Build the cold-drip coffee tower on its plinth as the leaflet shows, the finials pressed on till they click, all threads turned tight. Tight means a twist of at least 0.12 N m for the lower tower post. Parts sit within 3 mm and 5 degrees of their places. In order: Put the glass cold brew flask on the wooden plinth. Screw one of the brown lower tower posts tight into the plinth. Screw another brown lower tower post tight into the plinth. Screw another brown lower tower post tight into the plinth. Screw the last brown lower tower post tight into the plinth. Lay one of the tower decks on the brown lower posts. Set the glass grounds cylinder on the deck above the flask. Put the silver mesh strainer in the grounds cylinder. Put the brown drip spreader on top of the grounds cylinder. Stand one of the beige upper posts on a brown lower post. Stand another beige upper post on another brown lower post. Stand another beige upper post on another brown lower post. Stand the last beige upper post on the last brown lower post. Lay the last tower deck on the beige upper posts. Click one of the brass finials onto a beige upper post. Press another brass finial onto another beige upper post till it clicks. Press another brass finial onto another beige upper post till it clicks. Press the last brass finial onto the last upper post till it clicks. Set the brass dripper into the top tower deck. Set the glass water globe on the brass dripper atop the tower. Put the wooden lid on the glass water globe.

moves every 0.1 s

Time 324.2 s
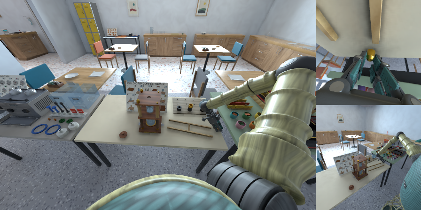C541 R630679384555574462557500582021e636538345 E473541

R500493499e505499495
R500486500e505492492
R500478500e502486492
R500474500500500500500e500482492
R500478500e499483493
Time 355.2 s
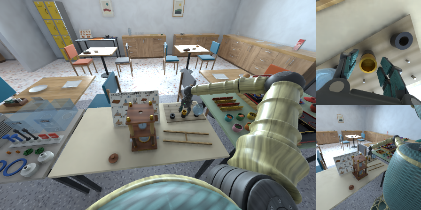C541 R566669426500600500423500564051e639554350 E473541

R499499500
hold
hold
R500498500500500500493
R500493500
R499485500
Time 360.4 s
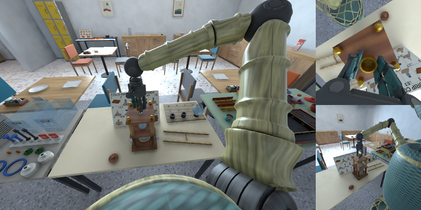C541 R476597366500600501423499564040e589501358 E473541

R500505499
R500505500
R500505500
R500505499
R500505499
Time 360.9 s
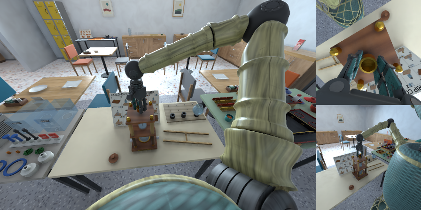C541 R476601366500600501423499564040e589502359 E473541

R499505499
R499505499
R500505499
R500505499
R500505500
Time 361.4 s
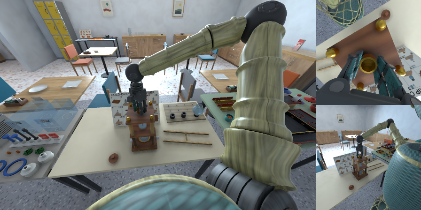C541 R476604366500600501423499564040e588502360 E473541

R500505500
R500505499
R500499499
hold
hold
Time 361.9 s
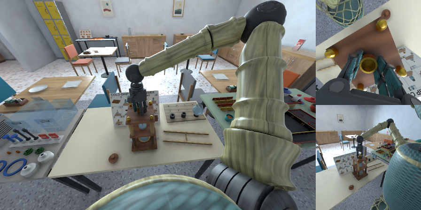C541 R476604366500600501423499564040e587502360 E473541

hold
hold
R499499500
R499500500500500500517
hold
hold
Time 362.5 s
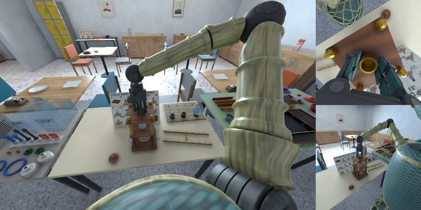C541 R476604366500600501423499564055e587502360 E473541

hold
hold
hold
R500490500
R501479500
R504469501
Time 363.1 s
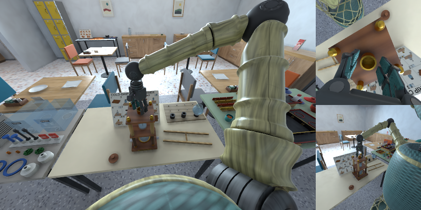C541 R476600366500600501423499564058e589501358 E473541

R509467504e517496490
R521474512e528504491
R535484520500500499528e538512490
R547495526e547520489
R553504529e551527489
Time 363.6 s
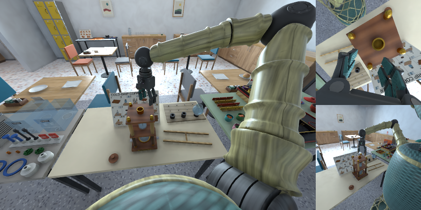C541 R490589374500600501423499564078e606505353 E473541

R555512530e550532489
R555516529e547534488
R554518529e544535487
R554520529
R554522528
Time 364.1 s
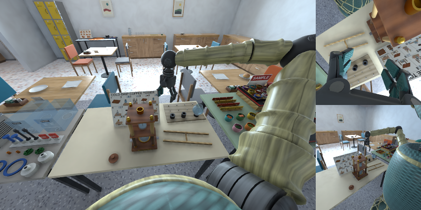C541 R520597390499600500423499564086e631523346 E473541

R553523529
R553524528e532540485
R552524528e529541485
R552525528e526539485
R552526528
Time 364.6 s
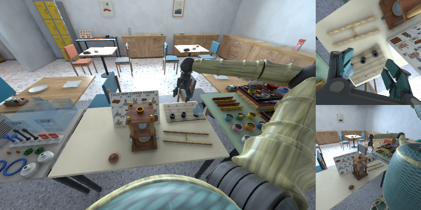C541 R546608403499600500423499564086e648545337 E473541

R551527528
R551529528
R551529527
R551530527
R550531527
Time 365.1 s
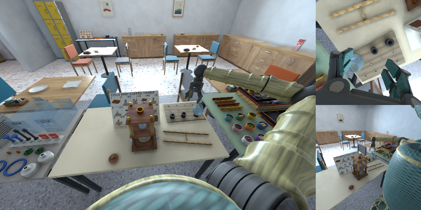C541 R576625419499600500423499564086e656561329 E473541

R548533525
R543533522
R535532519
R522526512
R511518506
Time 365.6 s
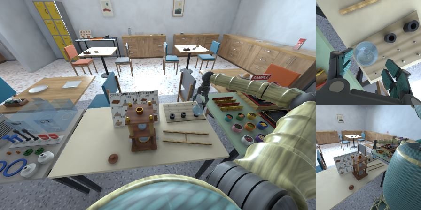C541 R595642429499600499423500564086e656567327 E473541

R502508501
hold
R496498498
hold
hold
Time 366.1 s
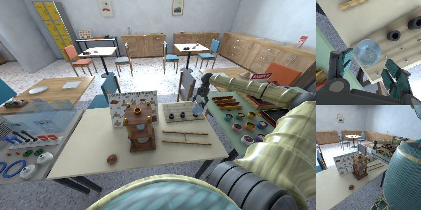C542 R593645428499600500423500564086e653566326 E473541

hold
R496498497
R496498497
R497499498
R498500498
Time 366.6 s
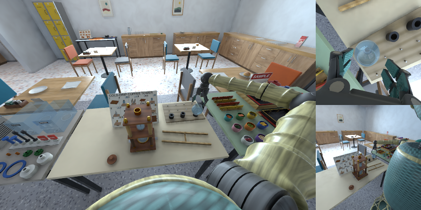C542 R592644427500600500423500564086e653566325 E473541

hold
hold
R501502500
R503507500
R504512499499500500500
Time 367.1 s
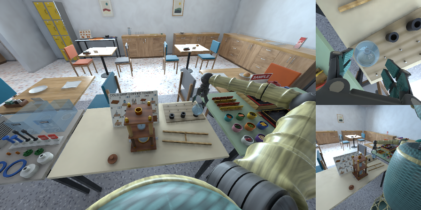C541 R594645428500600500423500564086e655567326 E473541

R504515499
R503515500
R502513500
R501510500
R501506500
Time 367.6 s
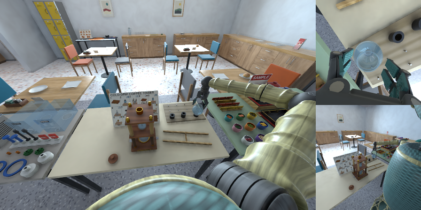C541 R597651429500600499423500564086e656566328 E473541

hold
hold
hold
hold
hold
